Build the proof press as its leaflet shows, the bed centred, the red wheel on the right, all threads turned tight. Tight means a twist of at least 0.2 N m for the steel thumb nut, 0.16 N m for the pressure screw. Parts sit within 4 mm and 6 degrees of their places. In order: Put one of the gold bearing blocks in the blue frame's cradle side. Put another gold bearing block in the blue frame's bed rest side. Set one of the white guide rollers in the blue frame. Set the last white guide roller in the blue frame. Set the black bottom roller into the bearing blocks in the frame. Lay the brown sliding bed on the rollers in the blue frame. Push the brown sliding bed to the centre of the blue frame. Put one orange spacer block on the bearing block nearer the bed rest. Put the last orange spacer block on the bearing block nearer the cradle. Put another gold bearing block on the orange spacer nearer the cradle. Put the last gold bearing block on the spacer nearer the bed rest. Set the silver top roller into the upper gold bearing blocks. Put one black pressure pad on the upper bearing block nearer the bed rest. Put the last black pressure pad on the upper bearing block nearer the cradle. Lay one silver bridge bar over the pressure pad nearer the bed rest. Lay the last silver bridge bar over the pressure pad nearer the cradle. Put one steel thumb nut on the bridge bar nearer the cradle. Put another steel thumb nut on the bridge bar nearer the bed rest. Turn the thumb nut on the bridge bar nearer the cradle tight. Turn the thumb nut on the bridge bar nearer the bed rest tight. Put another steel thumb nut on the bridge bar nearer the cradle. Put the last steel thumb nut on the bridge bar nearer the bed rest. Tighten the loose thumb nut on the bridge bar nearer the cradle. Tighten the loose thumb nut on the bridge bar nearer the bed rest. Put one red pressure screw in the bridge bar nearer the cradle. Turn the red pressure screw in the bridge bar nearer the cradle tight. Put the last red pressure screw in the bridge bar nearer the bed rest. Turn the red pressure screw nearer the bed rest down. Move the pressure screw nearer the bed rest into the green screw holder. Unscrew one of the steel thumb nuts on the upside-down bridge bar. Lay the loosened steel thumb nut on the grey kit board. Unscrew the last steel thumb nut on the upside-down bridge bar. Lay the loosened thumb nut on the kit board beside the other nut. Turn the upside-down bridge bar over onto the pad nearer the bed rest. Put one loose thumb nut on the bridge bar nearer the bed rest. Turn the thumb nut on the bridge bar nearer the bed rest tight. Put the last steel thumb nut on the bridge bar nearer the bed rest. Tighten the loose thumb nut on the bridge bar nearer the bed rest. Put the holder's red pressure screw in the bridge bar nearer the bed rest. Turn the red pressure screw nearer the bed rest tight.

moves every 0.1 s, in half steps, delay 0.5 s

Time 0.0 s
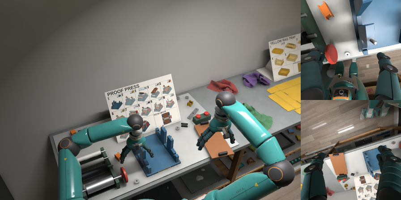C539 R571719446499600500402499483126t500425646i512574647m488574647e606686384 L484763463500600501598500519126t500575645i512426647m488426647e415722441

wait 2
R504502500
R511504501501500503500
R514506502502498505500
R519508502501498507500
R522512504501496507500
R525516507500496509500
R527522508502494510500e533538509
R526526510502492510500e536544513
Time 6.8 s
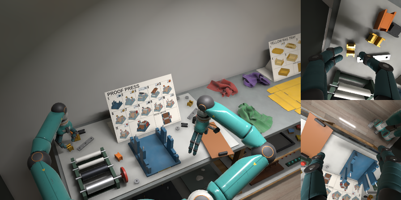C539 R559742469500600500445500416126t500425646i512574647m488574647e613712426 L388781502500600499569500572039t500529645i512472646m488472646e386730429

L500496500500502500500t500474486i500519491m500519491
Lt500474486i500519491m500520491
Lt500473486i500522491m500522491
Lt500474487
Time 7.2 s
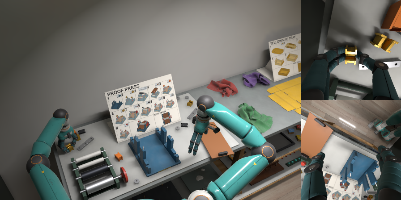C539 R559742469500600500445500416126t500425646i512574647m488574647e613712426 L388788502500600500569500572021t500520646i512481647m488481647e384734428

hold
hold
hold
L522474486500514500500
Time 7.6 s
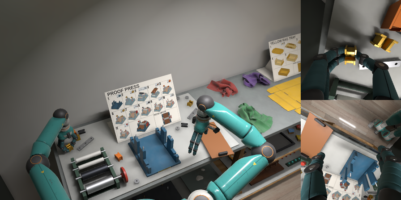C539 R559743470500600500445500416126t500425646i512574647m488574647e613712426 L388788502500600500570500572019t500517644i512481646m488481646e383734428

L545448470500532500500
L568438455500550500500
L585444443500562500500
L589446438500566500500
L585448443498564499500
L565460456498548499500
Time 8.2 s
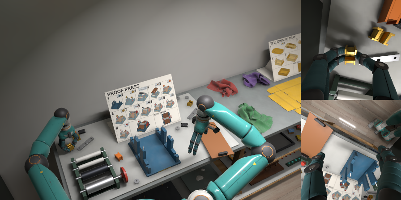C539 R559743470500600500445500416126t500425646i512574647m488574647e613712426 L391784500500600500575500566019t500517644i512482646m488481646e383733427

L542474471498532499500
L519488487498516499500e503490499
L508496497e503490499
hold
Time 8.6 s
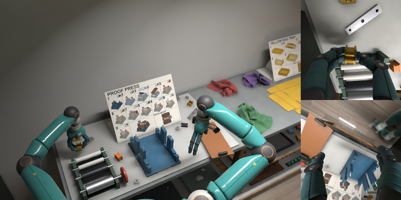C539 R559742469500600500445500416126t500425646i512574647m488574647e613712426 L409772488499600501597501525019t500517644i512482646m488481646e378727421

hold
hold
B500498501
B501495503
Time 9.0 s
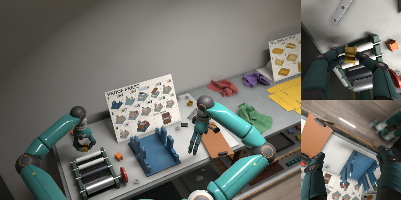C539 R559743469500600500445500416126t500425646i512574647m488574647e613712426 L417767482499600500600501505019t500517644i512482646m488481646e378724421

B502492505
B503488507
L500500500 B503485510
B504482512
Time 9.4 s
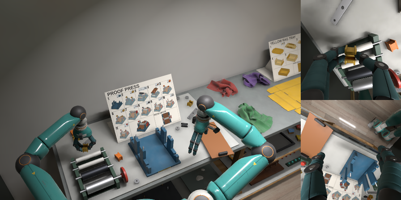C539 R559742470500600500445500416126t500425646i512574647m488574647e613712426 L417767482499600500600501505019t500517644i512482646m488481646e379723421

B505479513
B506476515
B506474517
B507471518
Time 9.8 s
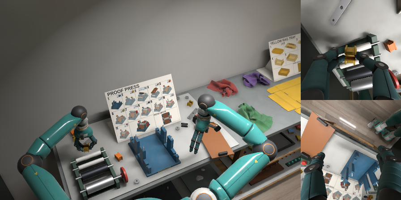C539 R561742472500600500447500415126t500425646i512574647m488574647e616712429 L419767483500600500600500507019t500517644i512482646m488481646e381723420

B507469519
B507467521
B508466522
B509465523
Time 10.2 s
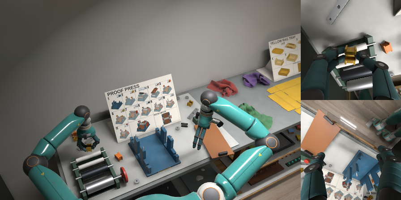C539 R565742479500600500450500413126t500425646i512574647m488574647e621712438 L422767483499600500599501511019t500517644i512482646m488481646e387723419

B509464523
B509462524
B509462524
B509462524
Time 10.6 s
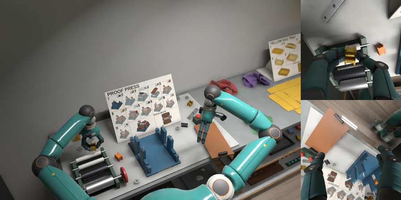C539 R570742489500600500456500410126t500425646i512574647m488574647e628712451 L428767484499600500598501517019t500517644i512482646m488481646e396723418

B509462524
B509462524
B509463523
B508464523
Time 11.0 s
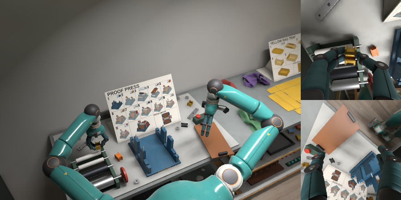C539 R575742501500600500463500407126t500425646i512574647m488574647e636712467 L434767486500600500597500524019t500517644i512482646m488481646e406723418

Lt500475488i500523490m500523490 B508466522
B508468521
B507469519
B507471518
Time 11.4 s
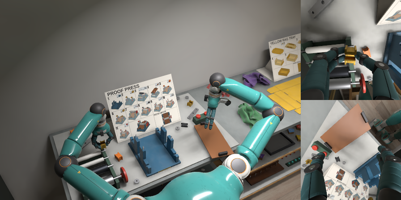C539 R580742514500600500470500405126t500425646i512574647m488574647e643712485 L440767488499600500595501532019t500517644i512482646m488481646e418723418

B506474517
B505476515
B505479513
B504482512
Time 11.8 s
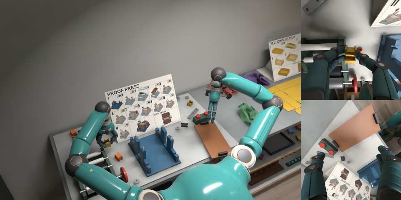C539 R583742525500600500476500403126t500425646i512574647m488574647e648712501 L445767490499600500593501538019t500517644i512482646m488482646e428723419

B503485510
B503488507
B502492505
B501495503
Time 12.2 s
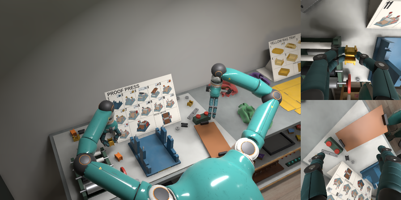C539 R585742534500600500481500402126t500425646i512574647m488574647e652712513 L449767492499600500591501542019t500517644i512482646m488482646e436723420

hold
hold
hold
hold
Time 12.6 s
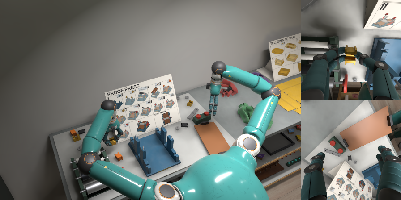C539 R586742539500600500484500401126t500425646i512574647m488574647e653712521 L451767494499600500589501545019t500517644i512482646m488482646e440723421

hold
R493514525500486500500t500505500i500495500m500495500 L520470494500500496500
R483528550500472500500t500512500i500488500m500488500 L545444488501500489500
R476538570500462500500 L573442481500500487500
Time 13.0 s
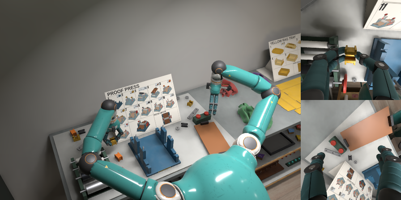C539 R586742540500600500484500401126t500425646i512574647m488574647e653712522 L451767494499600500589501545019t500517644i512482646m488482646e441723422

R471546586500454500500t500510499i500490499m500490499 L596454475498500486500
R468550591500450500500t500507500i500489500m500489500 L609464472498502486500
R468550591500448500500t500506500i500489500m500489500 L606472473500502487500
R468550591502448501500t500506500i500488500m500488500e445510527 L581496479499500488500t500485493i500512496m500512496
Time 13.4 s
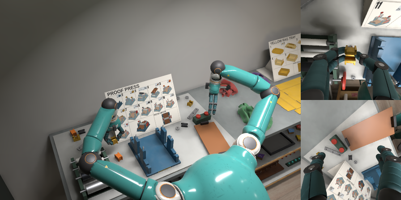C539 R585745543500600500491500400125t500428646i512571647m488571647e653712523 L455763493502600500589498545019t500517644i512482646m488482646e441722422

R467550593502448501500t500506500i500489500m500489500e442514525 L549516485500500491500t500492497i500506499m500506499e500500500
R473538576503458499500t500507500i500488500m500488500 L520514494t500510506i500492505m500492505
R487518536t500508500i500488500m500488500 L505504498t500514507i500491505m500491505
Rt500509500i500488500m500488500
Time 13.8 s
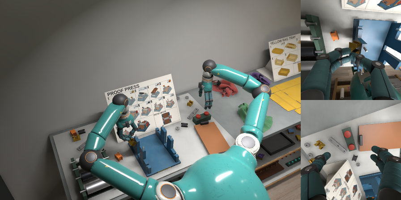C539 R579755562500600499526499403098t500441646i512556647m488556647e645715529 L476753487512599500589489544000t500501638i512496640m488496641e443718422

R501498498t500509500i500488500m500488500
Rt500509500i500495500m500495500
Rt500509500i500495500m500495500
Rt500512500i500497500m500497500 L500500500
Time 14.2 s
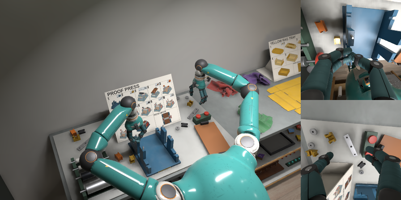C539 R573764579501600499556499417077t500448646i512542647m488542647e632718535 L485755485517599500588485544000t500504641i512493644m488493644e443718422

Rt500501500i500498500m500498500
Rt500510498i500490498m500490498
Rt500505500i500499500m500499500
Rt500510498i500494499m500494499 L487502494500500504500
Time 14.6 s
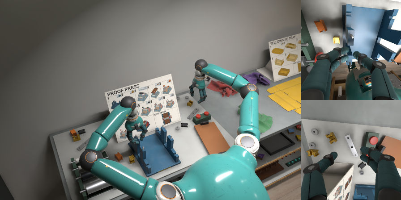C539 R573764579501600500556500417055t500459646i512531647m488531647e631718535 L486755485517599500588485544010t500514646i512487647m488487647e443718422

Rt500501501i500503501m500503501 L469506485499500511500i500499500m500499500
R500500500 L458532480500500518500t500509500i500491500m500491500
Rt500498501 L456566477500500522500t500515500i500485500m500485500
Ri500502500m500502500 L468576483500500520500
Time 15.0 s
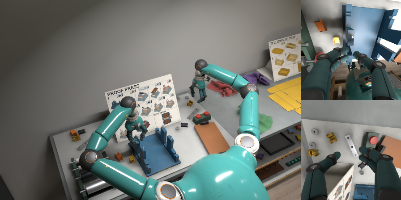C539 R573764579501600500556500417040t500468645i512525646m488525646e631718535 L486755485517599500588485544010t500514646i512487647m488487647e443718422

L486564493
L498542499i500496500
hold
Lm500499500
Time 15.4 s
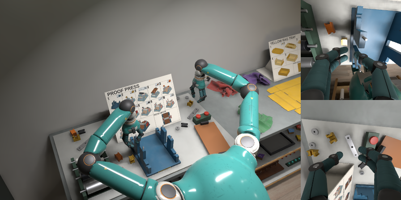C539 R573764579500600500556500417038t500471646i512526647m488526647e631718535 L479760482507600500589494544019t500519646i512483647m488483647e441718418

L500500500
hold
L501516498499498502500
L502540496
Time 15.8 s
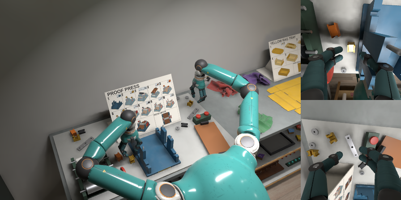C539 R573764579501600500556500417040t500471646i512528647m488528647e631719535 L475772480500600500590500545040t500529646i512472647m488472647e439723416

L502552496e495514496
L501548498
L501530498502500501500
hold
L500502500
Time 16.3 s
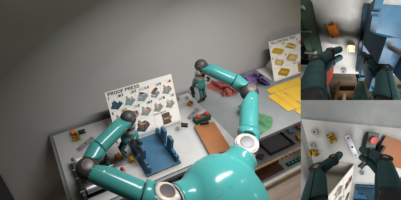C539 R573764579501600500556500417040t500471646i512528647m488528647e631718535 L476773480500600500589500545041t500529646i512472647m488472647e439724416

Lt500499500i500501500m500501500
Lt500491500i500509500m500509500
Lt500496499i500503499m500503499
Lt500486496i500511497m500511497
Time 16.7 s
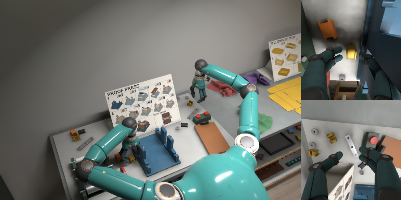C539 R573764579501600500556500417040t500471646i512528647m488528647e631719535 L476783479499600500589501545041t500529646i512472647m488472647e438727416

Lt500495500i500505500m500505500
Lt500497501i500503501m500503501
Lt500498500i500501500m500501500
Lt500486494i500509497m500509497
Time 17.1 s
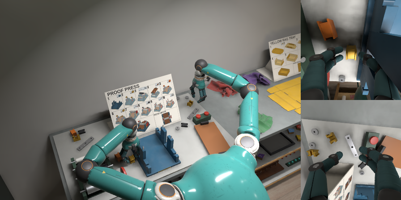C539 R573764579501600500556500417040t500471646i512528647m488528647e631719535 L476783479499600500589501545033t500525646i512475647m488475647e438727415

Lt500477488i500517493m500517493
Lt500478489
Lt500478490i500519493m500519493
hold
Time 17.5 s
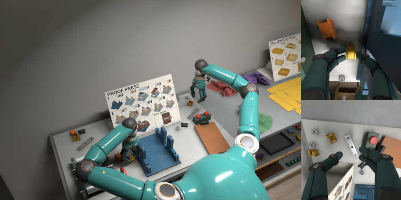C539 R573764579501600500556500417040t500471646i512528647m488528647e631719535 L476783479499600500589501545023t500520645i512480646m488480646e438727415

Lt500478490i500520493m500520493
Li500519493m500519493
hold
hold
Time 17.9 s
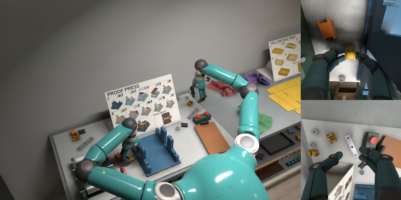C539 R573764579501600500556500417040t500471646i512528647m488528647e631719535 L476783479499600500589501545019t500517643i512481646m488481646e438727415

L495492497t500479491i500517494m500517494
L487486494
L476484489t500480491
L467486485499500497500i500516494m500516494
L469490485491496491500t500481492
L478494490481492484500
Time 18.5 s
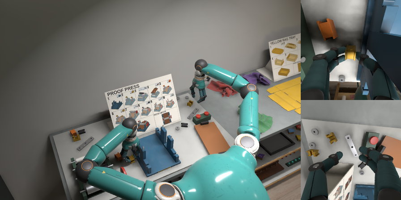C539 R573764579501600500556500417040t500471646i512528647m488528647e631719535 L476783479499600500589501545019t500517644i512481646m488481646e438727415

L489496495468488474500
L495498497459486465500
L498502499452484462500t500482492i500515495m500515495
L502508501447484462500e518524564
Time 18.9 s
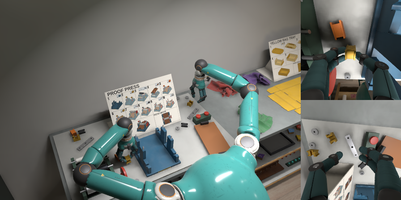C539 R573764579500600500556500417040t500471646i512528647m488528647e631719535 L470780476501600499589500546019t500517644i512481646m488481646e437726411

L506512501446484464500e525514569
L506512501447486466500e529512569
L504512500458490476500e529500560
L504512502470494484500e532480550
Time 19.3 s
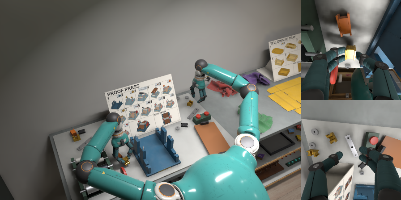C539 R573764579501600500556500417040t500471646i512528647m488528647e631719535 L468779475524594474583494555019t500517644i512481646m488481646e438729415

L504510502477496487500e537466548
L504512500483496490500e535472548
L502512501487498494500e529484536
L498512499493498497500e517496521
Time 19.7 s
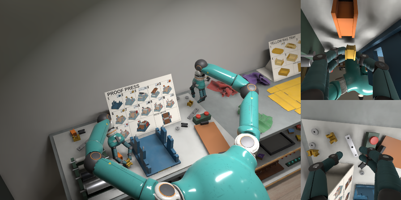C539 R573764579501600500556500417040t500471646i512528647m488528647e631719535 L470782474551567446575496566019t500517644i512481646m488481646e443733430

L498510499t500485494i500513496m500513496e506502510
L500504500t500493497i500506498m500506498e501502503
Lt500501500i500499500m500499500e500500500
Lt500502500i500498500m500498500
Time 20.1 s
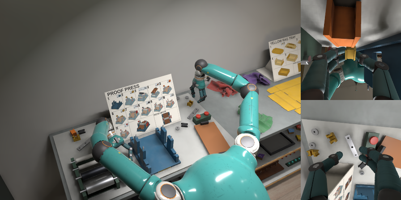C539 R573764579501600500556500417040t500471646i512528647m488528647e631718535 L471783474559552438573500569019t500517644i512481646m488481646e450728441

Lt500502500i500497500m500497500
Lt500503500i500496500m500496500
Lt500508500i500493500m500493500
Lt500508501
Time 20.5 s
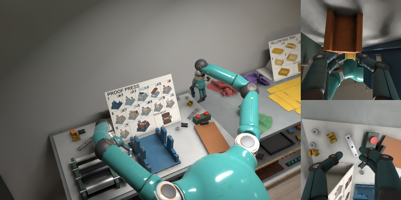C539 R573764579501600500556500417040t500471646i512528647m488528647e631718535 L471785474560550437572500569020t500518644i512481646m488481646e453728444

hold
Lt500503501m500498500
hold
Lt500501500
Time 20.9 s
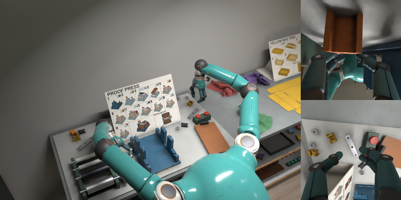C539 R573764579501600500556500417040t500471646i512528647m488528647e631718535 L471785474560550437572500569027t500522644i512477646m488477646e453728444

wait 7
L501486498507500508500
L501466498516500517500
L502462496534500531500
L505474494548500547500e488394417
L506480492557500553500e492400401
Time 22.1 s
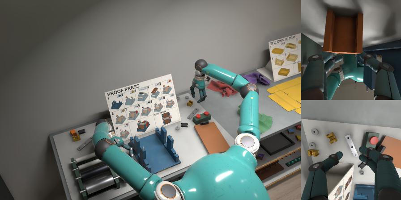C539 R573764579501600500556500417040t500471646i512528647m488528647e631718535 L471785474560550437572501569040t500529645i512472646m488472647e453728444

L506484492557500553500e486432394
L508488493558500556500e479466395
L508490493558502556500e480486407
L507494494540502537500e486500440
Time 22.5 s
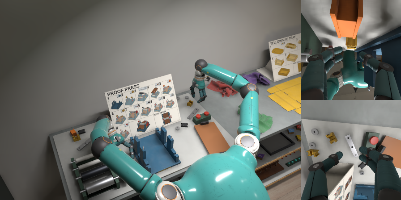C539 R573764579501600500556500417040t500471646i512528647m488528647e631718535 L471780474552566445572501569040t500529645i512472646m488472647e451717436

L505498498517500515500
L500502500
hold
hold
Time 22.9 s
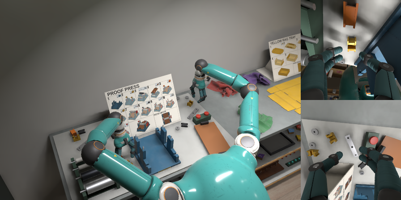C539 R573764579500600500556500417040t500471646i512528647m488528647e631718535 L472778473516597482572501570040t500529645i512472646m488472647e448701414

hold
R492514527500484500500 L497530501499494497500
R480530557500468500500 L494556504499490497500t500496500i500504500m500504500
R470544577498458499500 L494560504t500488500i500512500m500512500
